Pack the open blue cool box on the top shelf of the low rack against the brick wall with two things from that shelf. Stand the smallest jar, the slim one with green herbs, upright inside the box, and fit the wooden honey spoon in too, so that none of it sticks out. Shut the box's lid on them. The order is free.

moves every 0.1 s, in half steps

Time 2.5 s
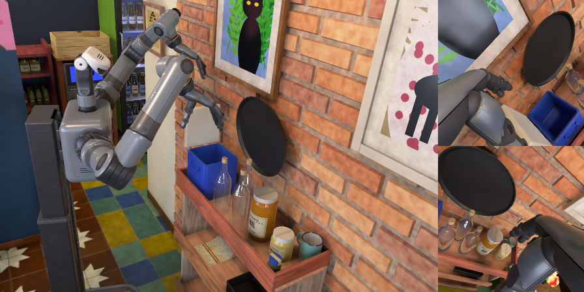C526 R495614538500600500597500524096t517487622i529606624m506607625r482607621e440623473 L478599633501600499403500477096t517513622i529394623m506393625r482393621e409594692

hold
Rm500498500
Rm500481499r501490501
Rm500456486r504458495
Ri500499500m500444464r505436468
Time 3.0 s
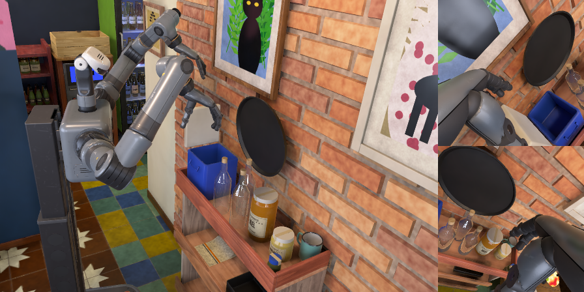C526 R495614538500600500597500524087t517487622i529606624m506575618r484580621e440623473 L478599633501600499403500477096t517513622i529394623m506393625r482393621e409594692

Rm500456457r504447448
Rm500480467r501474453
Rr500496474
R500500500m500498493r500500492
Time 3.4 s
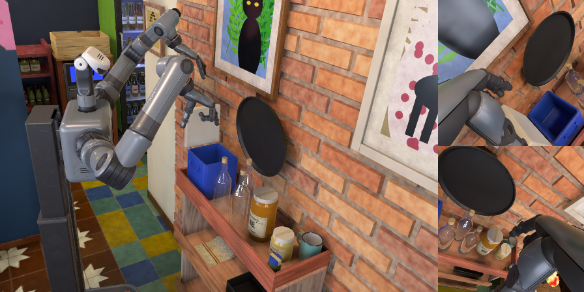C526 R495614538500600500597500524071t517487622i529605624m506544579r487540570e440623473 L478599633501600499403500477096t517513622i529394623m506393625r482393621e409594692

Ri500499501m500499496r500500497 Lr500501500
R506508497t500506502i499489502m500500497 L499506506497496501500t500495502i499506501m500506500r501506500
R519520491499504502500t500511502i498483502 L498514515494492503500t500489502i499511501m500512500r501512500
R532532484496506502500t500512501i499486500 L497526526490488506500i499511501m500512500r501512500
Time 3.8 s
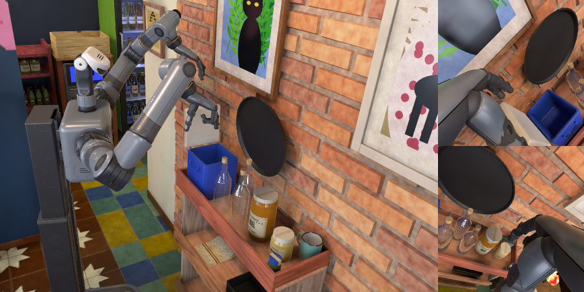C526 R498617537499600499598501522057t517494624i528592626m506544575r487540567e439623472 L478601635499600496404498473087t517506624i528403625m506401625r483402621e408595693

R542540480495506504500t500512500i499490499 L496536535487482506500t500489500i499512500m500512500r501512500
R552550475495506504500t500510500i500498500 L495542544483478509500t500490500i499512500m500512500r501512500
R558560469496508502500t500503500i500496500 L494548550481474509500t500490500i499511500m500512500r501512500
R562568465496508502500t500512500i499487499m500500497r500500498 L493554552480472511500t500488500i499511500m500512500r501512500
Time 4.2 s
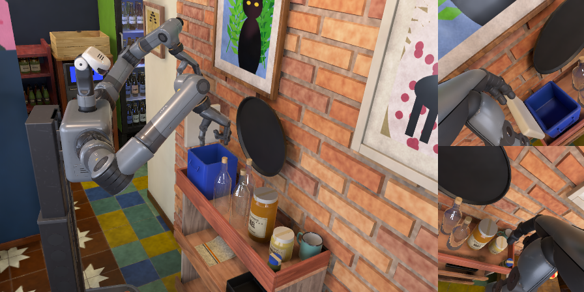C526 R510629530496600496598504517044t517504624i527585625m506544575r487540567e438626471 L476611645495598482410487457061t517494624i527416625m506416625r484416621e403600699

R563570463496508502500t500502500i500498500m500500499r500500499 L491554551480472511500t500489500i500505500m500505500r500505500
R564572461497508501500t500513500i499491500m500500498r500500498 L491554551480470511500i500505500m500505500r500504500
R564572458500508500500t500498500i501507501m500500502r500500501 L492554553481470509500t500498500i500503500r500502500
R563572460500508500500t500497500 L492554553481470509500t500490499i499509499m500506499
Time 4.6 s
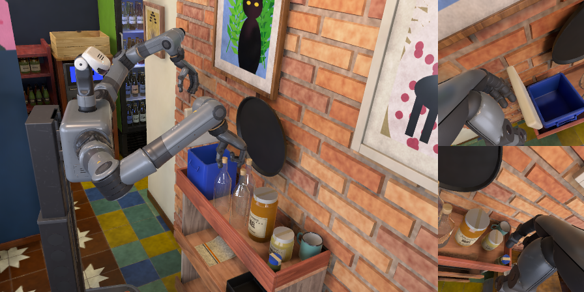C526 R523644522494600496599506511034t517512624i527581625m506544574r487540566e438630470 L475623655493594466423473442046t517485624i526423625m506422625r485422621e394607705

R563570460499508497500i501507500 L490554552481470509500t500499500i500501500m500501500
R563570460498508496500 L490552550481472509500t500490498i500505499m500503499
R563572460498508496500 L490550545482474510500t500504500i500496500m500498500
R563572460498508496500 L492546542483474509500
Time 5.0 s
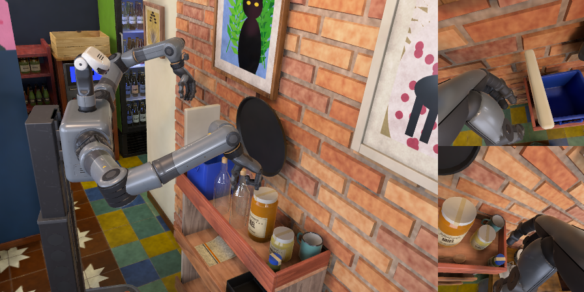C526 R537660513495600495600505505041t517507624i527585625m506544575r487540567e441636471 L473634665495587451439459432039t517480623i526425624m506424624r485422621e385612708

R563574460498508496500 L492540537486476508500
R562574462497508494500 L494532531490480506500
R561574464495508493500 L495528525491484504500
R558574464494508494500 L496522519494488503500
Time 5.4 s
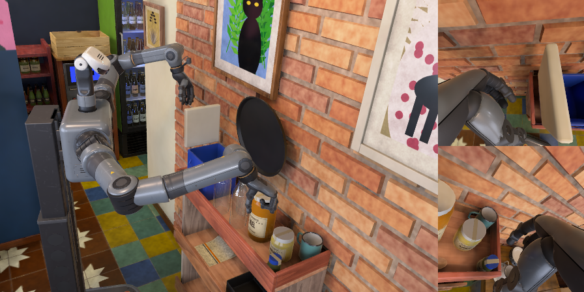C526 R551677505498600492600502499041t517507624i527586625m506544575r487540567e446643473 L472641671499583444451451428045t517484623i526423624m506422624r485422621e380615709

R556574468494508494500 L495516516495492504500
R550572474495506497500 L498510511496496502500
R541568478495506497500
R532562481495504497500
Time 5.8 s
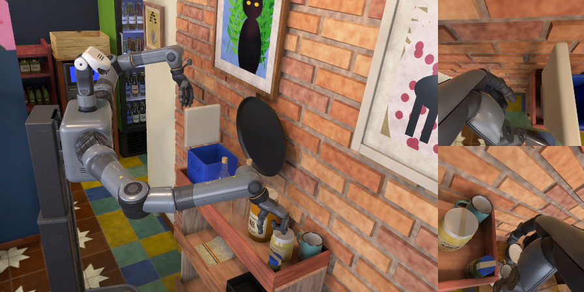C526 R561692499499599488600500494041t517507624i527586625m506544575r487540567e452650478 L472642673500581442454448428045t517484623i526423624m506422624r485422621e378615709

R521558487496504500500
R513552494
R505544499498502499500e505522507
R502536501e500522504
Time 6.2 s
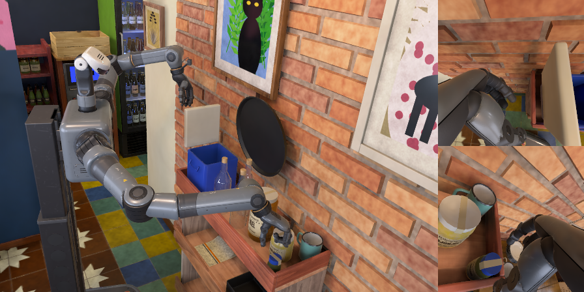C526 R563702497499599487600500493041t517507624i527586625m506544575r487540567e454655480 L472642673500581442454448428045t517484623i526423624m506422624r485422621e378615709

R500528500
R498518499
hold
R500500500
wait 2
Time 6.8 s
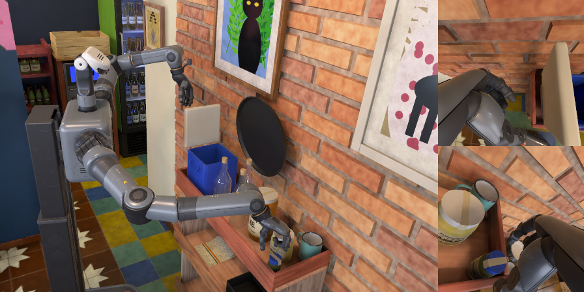C526 R563706497499599486600500493041t517507624i527586625m506544575r487540567e454657481 L471642673500581442454448428045t517484623i526423624m506422624r485422621e378615709

R503510499t500502500i500498500m500500499
R508526498t500509500i499491500m500500498r500500498
R508536498t500503500i500497500m500500499r500500499
R504538500t500511499i499490499m500500498r500500498
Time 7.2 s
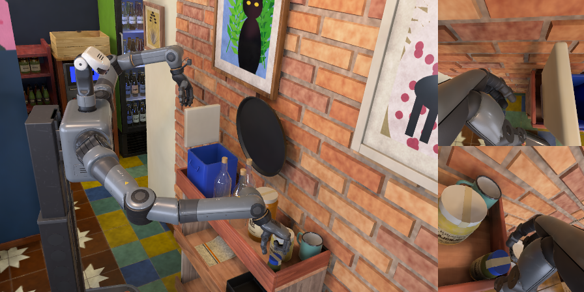C526 R564711497499599486600500493033t517512624i527580625m506544574r487540565e455659482 L471642673500581442454448428045t517484623i526423624m506422624r485422621e378615709

R500534500t500496500i501504500m500500501r500500501
R498526499
R498514499
R498506499r500500501
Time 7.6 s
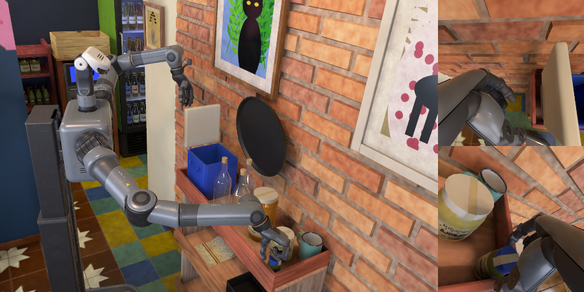C526 R564717497499599486600500493037t517510624i527583625m506544575r487540566e455661483 L471642673500581442454448428045t517484623i526423624m506422624r485422621e378615709

R500502500
Rt500503500i500498500
Rt500509500i499492500
Rt500511500i499489500
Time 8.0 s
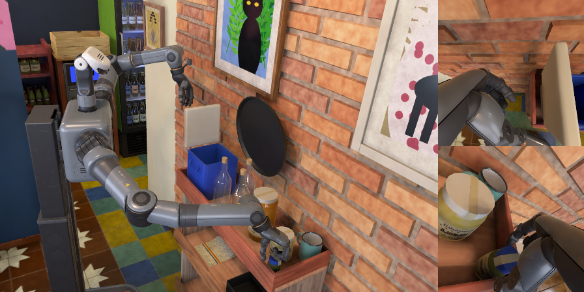C526 R564717497499599486600500493035t517512624i527581625m506544575r487540567e455661483 L472642673500581442454448428045t517484623i526423624m506422624r485422621e378615709

Rt500510500i499488500
Rt500508500i499494500
Rt500499499i500496499r500500499
Rt501510498i499486496m500500497r500500498
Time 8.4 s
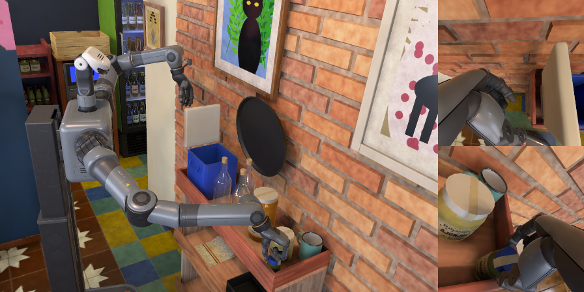C526 R565717497499599486600500493023t517519624i526574626m506544575r487540567e455661483 L472642673500581442454448428045t517484623i526423624m506422624r485422621e378615709

Rt502520495i498475492r500500497
Rt503525493i498474491m500500497r500500497
Rt503528492i498472490m500500497r500500497
Ri498472490m500500497r500500497
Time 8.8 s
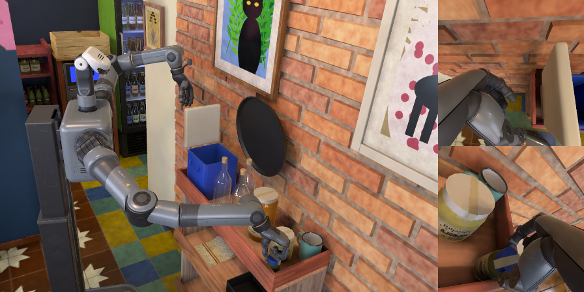C526 R565717497499599486600500493021t515521623i526571625m506544571r487540563e455661483 L472642673500581442454448428045t517484623i526423624m506422624r485422621e378615709

R498498499i498471490m500500497r500500497
Rt506527493m500500497r500500497
R498496499 L498500499500498500500
R498486499t506525493i497472491m500500497r500501497
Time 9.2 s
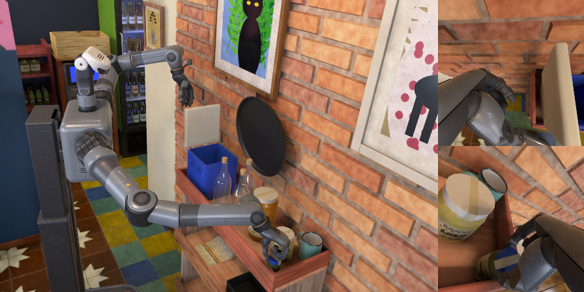C526 R565717497499599486600500493021t515521623i526571625m506544568r487540560e455661483 L472642673500581442454448428045t517484623i526423624m506422624r485422621e378615709

R498472499t506524494i498474492m500500497
R497456501t505523494i498475492m500500497 L497498501
R496446502t505522495i498476493m500501498r500501499
R493440508499498497500t504520495i498478493
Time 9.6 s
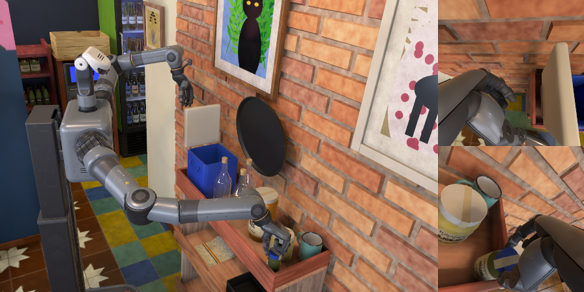C526 R564709497499599486600500493021t516520623i526571625m506544564r487541557e455658482 L472642673500581442454448427045t517484623i526423624m506422624r485422621e378615709

R489438515499496497500t504519496i498479494r500501499
R481434528501492498500t504518496r500501499
R473430542501490498500i498480494
R465428552500488500500
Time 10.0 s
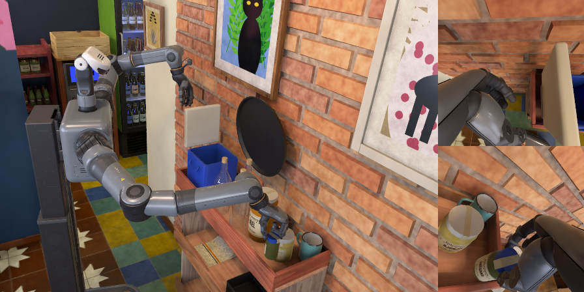C526 R561695502502599486600497498022t516520623i526571625m506545564r486543556e452652478 L472642673500581442454448427045t517484623i526423624m506422624r485422621e378615709

R460428560501486503500t504520496i498479494e492480490
R457428565500486504500t505521495i498477493
R453430568500486504500t505522495
R453430568500484504500
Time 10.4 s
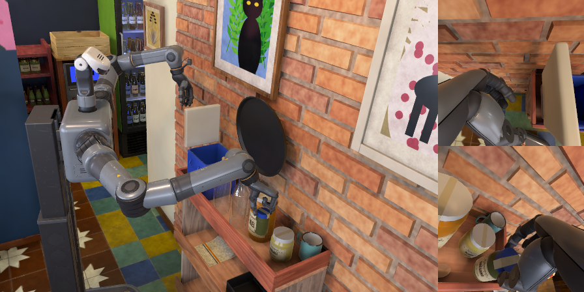C526 R552680516502599486600499508022t516520623i526571625m506545564r486543556e451647476 L471642673500581442455448427045t517484623i526423624m506422624r485422621e378615709

R452434570501484503500
R454436571501484503500
R453440572500484504500
R452442574500484504500
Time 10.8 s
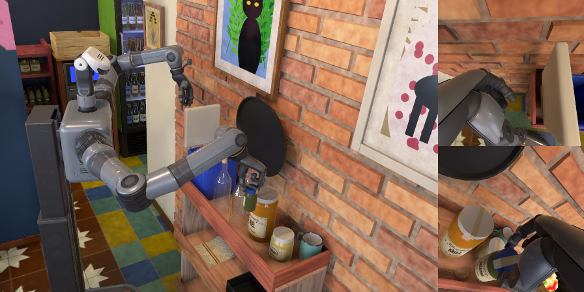C526 R541666531501599486598501520022t516520623i526571625m506545564r486543556e452643477 L471642673500581442454448427045t517484623i526423624m506422624r485422621e378615709

R451442576499484502500
R453444577499482502500
R452448578501482503500
R455450580501484503500e535496535
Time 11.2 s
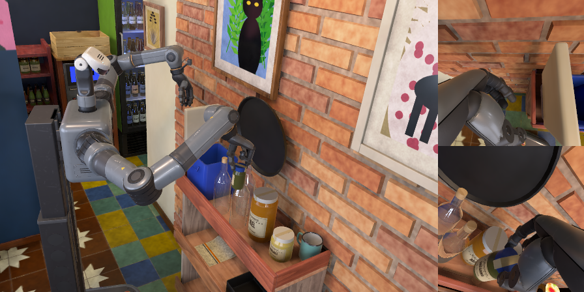C526 R531655548502599486595503532022t516520623i526571625m506545564r486543556e457640482 L471642673500582442454448427045t517484623i526423624m506422624r485422621e378615709

R456452583501484503500e540496542
R458458587500484500500e542494548
R461464591501482498500
R464468593501482498500
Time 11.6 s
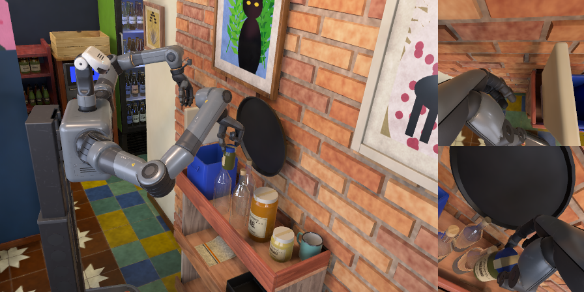C526 R522645567504599486590503544022t516520623i526571625m506545564r486543556e466639492 L472642673500582442454448427045t517484623i526423624m506422624r485422621e378615709

R467474596503484499500
R470482598503484499500
R472488599503484499500
R475496601503486499500
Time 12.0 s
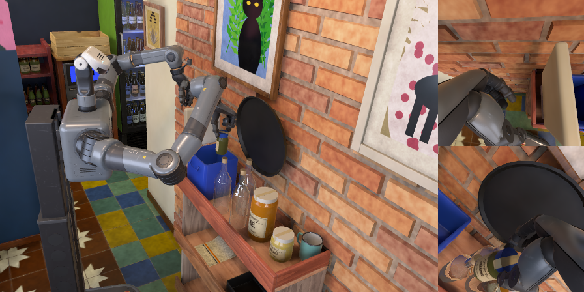C526 R515641588506599488584502555022t516520623i526571625m506545564r486543556e474636505 L471642673500582442455448427045t517484623i526423624m506422624r485422621e378615709

R478502601504486498500e525500568
R478510601504486498500e521504570
R479516599501486498500e519504571 Le498496499
R482524598501486498500e513506568
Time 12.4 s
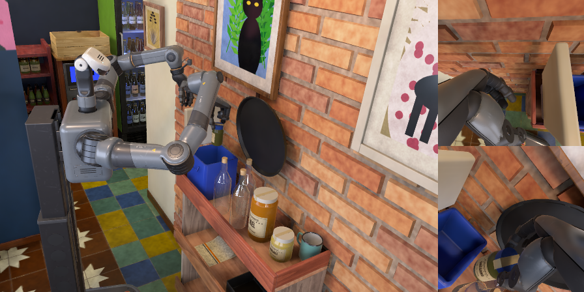C526 R511643611508599490578500563022t516520623i526571625m506545564r486543556e479636521 L472642673500581442455448427045t517484623i526423624m506422624r485422621e378615709

R484530595503488499500e509510568
R485534586503490499500 Le498500499
R487532578504490500500
R489534566503490502500
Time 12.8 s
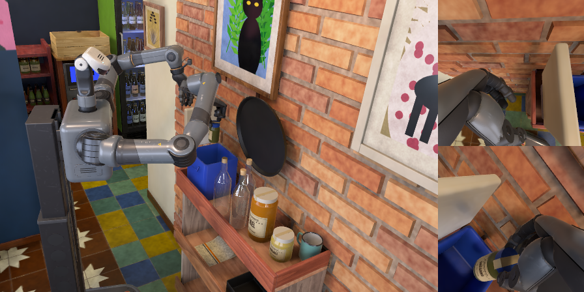C526 R508650630509599492572499570022t516520623i526571625m506545564r486543556e480638535 L472642673500581442454448428045t517484623i526423624m506422624r485422621e378615709

R490540552502492501500
R493538540502492501500
R496540527502494501500
R497536512502496501500e499524506
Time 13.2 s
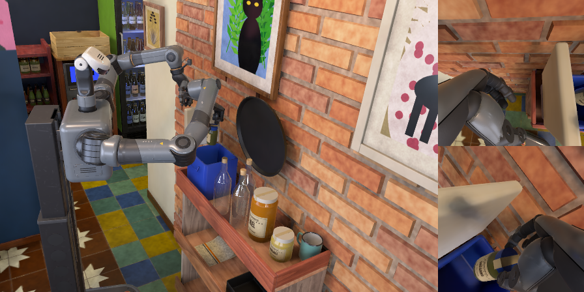C526 R506659640508599493568500574022t516520623i526571625m506545564r486543556e480641541 L471642673500581442454448427045t517484623i526423624m506422624r485422621e378615709

R499528502e499524502
R499514497e500510496
Re500502500
hold
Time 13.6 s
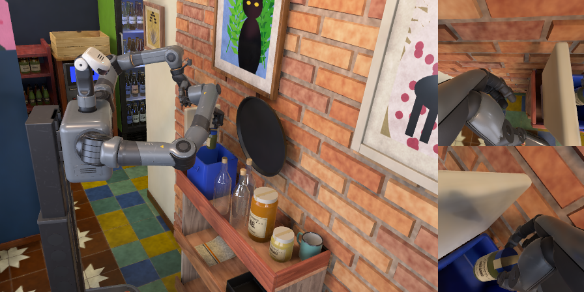C526 R506663640508599493567500574022t516520623i526571625m506545564r486543556e480644541 L472642673500581442455448427045t517484623i526423624m506422624r485422621e378615709

hold
R497516501
R496534500
R497548498
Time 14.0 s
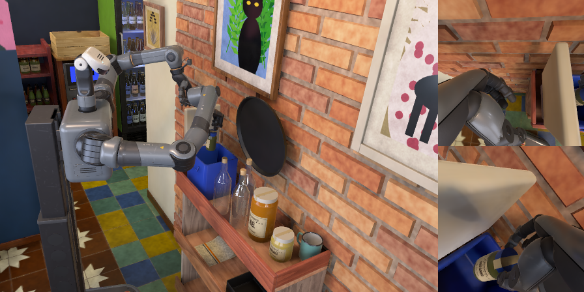C526 R506667640508599493567500574022t516520623i526571625m506545564r486543556e480646540 L471642673500581442454448427045t517484623i526423624m506422624r485422621e378615709

R498558496
R498570499
R500580500
R500582500e493544489
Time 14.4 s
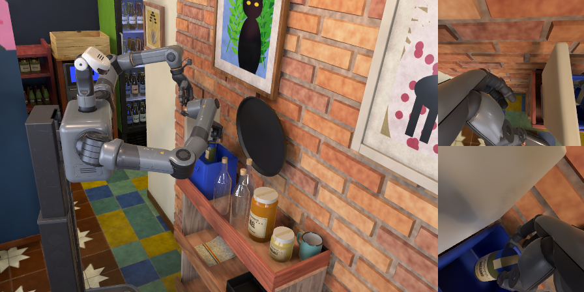C526 R505682640508599493567500574022t516520623i526571625m506545564r486543556e480653537 L471642673500581442454448427045t517484623i526423624m506422624r485422621e378615709

R500580500e491544495
R498574499
R499566497
R498558499
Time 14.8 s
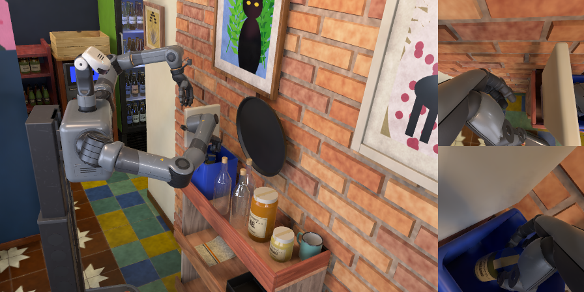C526 R505699640508599493567500574022t516520623i526571625m506545564r486543556e478661536 L472642673500581442454448427045t517484623i526423624m506422624r485422621e378615709

R500550500
R500540500
R500534500
R498526499
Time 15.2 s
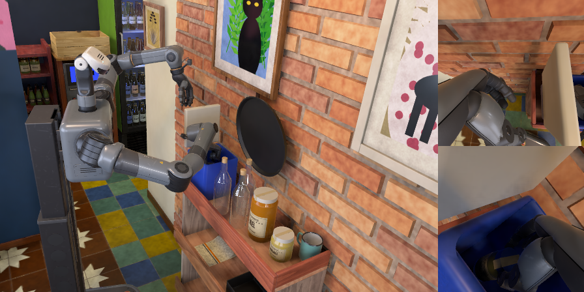C526 R506708640508599493567500574022t516520623i526571625m506545564r486543556e477664535 L472642673500581442454448427045t517484623i526423624m506422624r485422621e378615709

R498518499
R500508500
hold
hold
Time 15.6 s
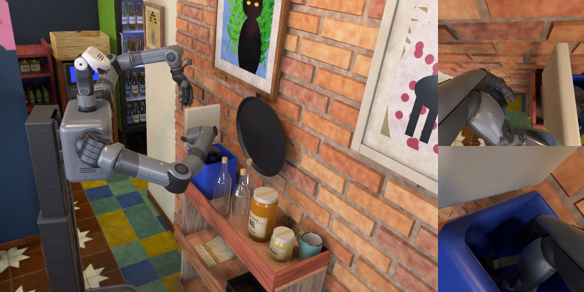C526 R505711640508599494567500574022t516520623i526571625m506545564r486543556e476665535 L471642673500581442454448427045t517484623i526423624m506422624r485422621e378615709

hold
R498502499
R498506499
R500508500
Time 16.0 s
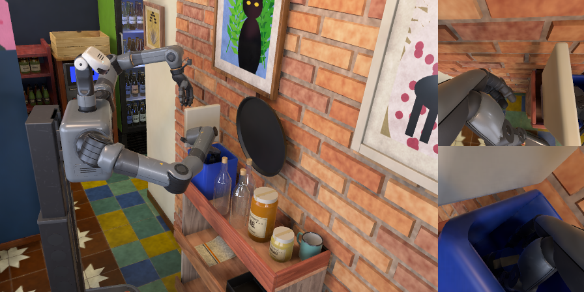C526 R505712640508599494567500574022t516520623i526571625m506545564r486543556e476666535 L471642673500581442454448427045t517484623i526423624m506422624r485422621e378615709

R500508500e496510502
R500508500
R500506500
R501506498
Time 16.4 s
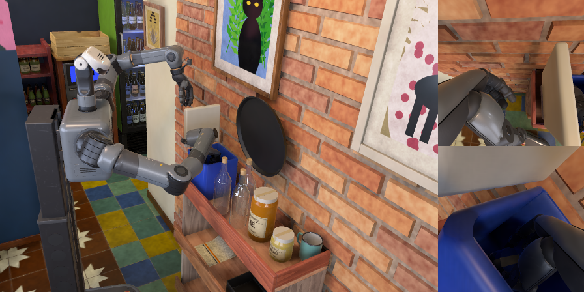C526 R505714640508599494567500574022t516520623i526571625m506545564r486543556e476667536 L471642673500581442454448427045t517484623i526423624m506422624r485422621e378614709

R499508497
R500498500
R501498498
hold
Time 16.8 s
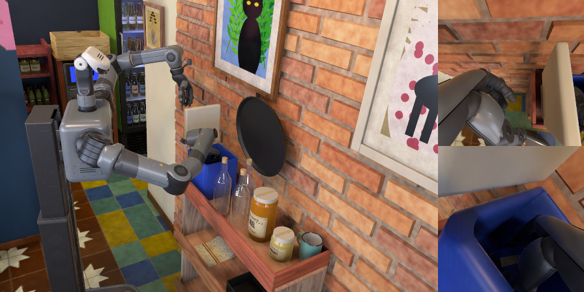C526 R505714640508599494567500574022t516520623i526571625m506545564r486543556e476667536 L471642673500581442454448427045t517484623i526423624m506422624r485422621e378614709

hold
hold
hold
Rt503518496i498482495
Rt501507499i499493499
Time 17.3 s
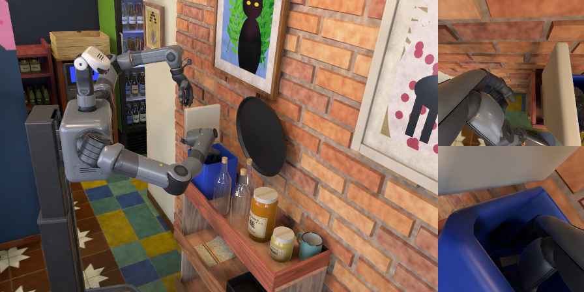C526 R505714640508599494567500574022t516520623i526571625m506545564r486543556e476667535 L471642673500581442454448427045t517484623i526423624m506422624r485422621e378614709

Rt500499500i500501500
Rt500499500i500501500
Rt500498500i500502500
Rt500498500i500502500
Rt501495500i501505500m500500501r500500501
